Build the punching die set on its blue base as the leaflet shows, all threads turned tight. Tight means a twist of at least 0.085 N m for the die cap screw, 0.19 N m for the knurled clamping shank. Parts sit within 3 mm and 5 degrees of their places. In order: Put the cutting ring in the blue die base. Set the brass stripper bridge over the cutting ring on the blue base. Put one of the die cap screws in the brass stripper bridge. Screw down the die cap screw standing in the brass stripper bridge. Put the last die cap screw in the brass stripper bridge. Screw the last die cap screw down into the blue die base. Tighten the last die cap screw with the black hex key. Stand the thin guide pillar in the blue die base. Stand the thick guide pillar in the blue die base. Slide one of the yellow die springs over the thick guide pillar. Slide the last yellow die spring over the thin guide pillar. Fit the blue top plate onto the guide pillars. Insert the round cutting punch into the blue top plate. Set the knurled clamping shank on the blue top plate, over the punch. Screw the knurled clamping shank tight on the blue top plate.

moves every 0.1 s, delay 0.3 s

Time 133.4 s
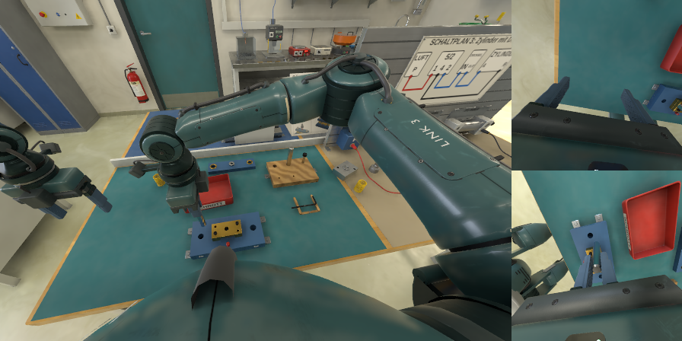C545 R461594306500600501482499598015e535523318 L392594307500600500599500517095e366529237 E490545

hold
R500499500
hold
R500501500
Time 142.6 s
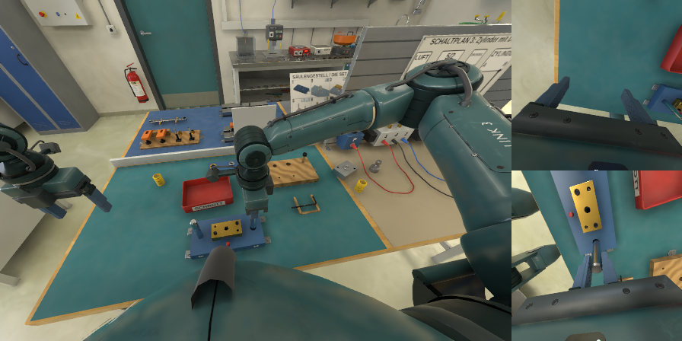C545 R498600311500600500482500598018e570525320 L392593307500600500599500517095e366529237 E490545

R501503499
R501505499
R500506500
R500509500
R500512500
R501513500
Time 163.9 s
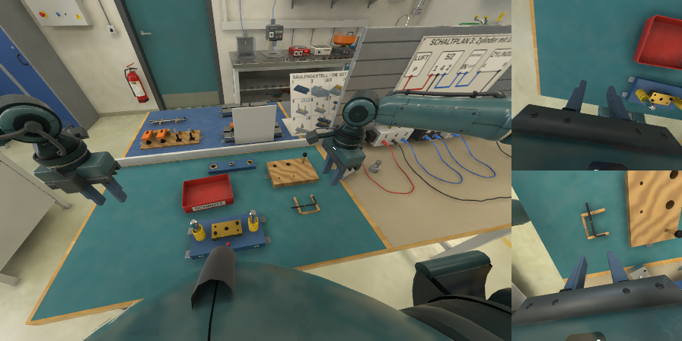C545 R554593336500600499482501598038e615527293 L411586310500600500598500517038e370522248 E490545

B499500526
B499500545
B499500558
B499500565
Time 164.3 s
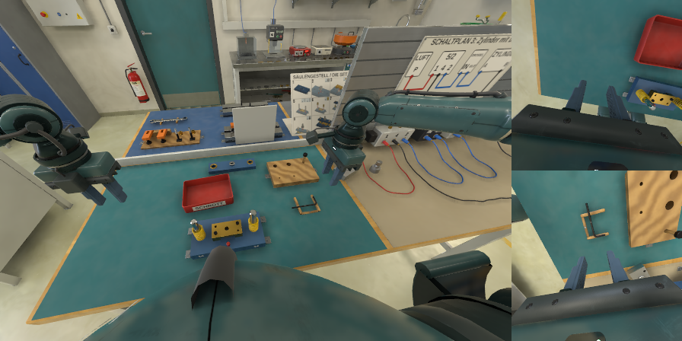C545 R554593336500600499482501598038e614527293 L411586310500600500598500517038e369522248 E490545

B499500564
L500500500 B499500556
B500500543
B500500526
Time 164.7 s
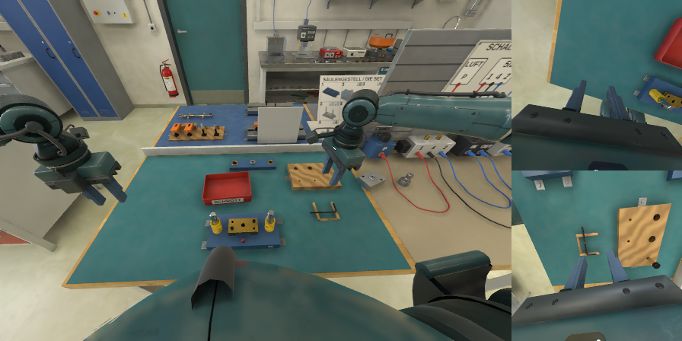C545 R554593336500600499482501598038e615527293 L411586310500600500598500517038e369522248 E490545

hold
hold
hold
hold
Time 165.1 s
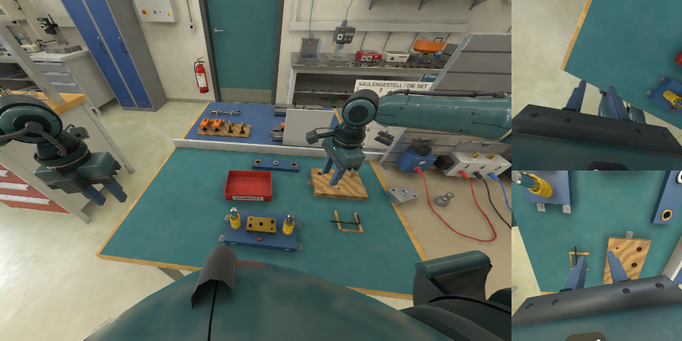C545 R554593336500600499482501598038e615527293 L411586310500600500598500517038e370522248 E490545

hold
hold
hold
R495504507500515500536
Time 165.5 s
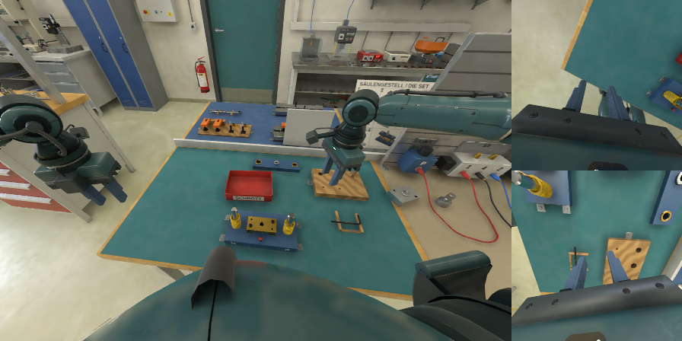C545 R554593336500600499482501598038e615527293 L411586310500600500598500517038e370522248 E490545

R490507515500529500500
R488509519500535500500
R488509519500536500500
R488509518500537500500e485499515
R488508518500536500500e485499514
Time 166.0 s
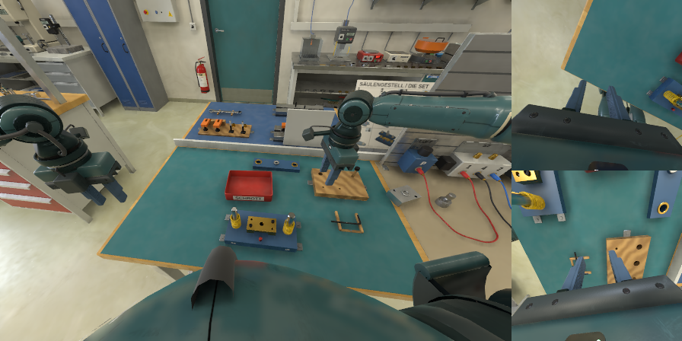C545 R552595339500600499503501600048e612527296 L411586310500600500598500517038e369522248 E490545

R488509518500537500500e485499513
R488509518500537501500e484500513
R488508518500536500500
R488508518500536500500
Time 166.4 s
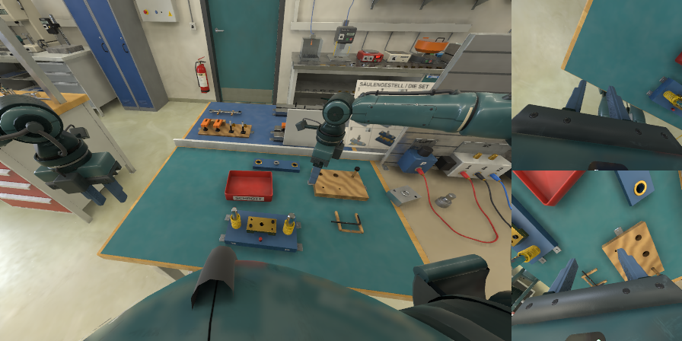C545 R547599347500600499552501585074e606528302 L411586311500600500598500517038e369522248 E490545

R488509518501536500500
R488509518501536500500
R488509518500536500500
R488509518500537501500e481503511
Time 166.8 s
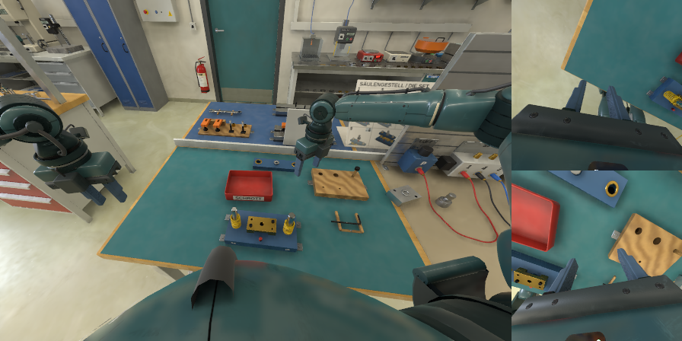C545 R542602354500600499588501547074e598528308 L411586310500600500598500517038e369522248 E490545

R488508518500536501500e481502510
R488508518500536500500e479503510
R488509518500536500500e478505510
R488509518500536500500
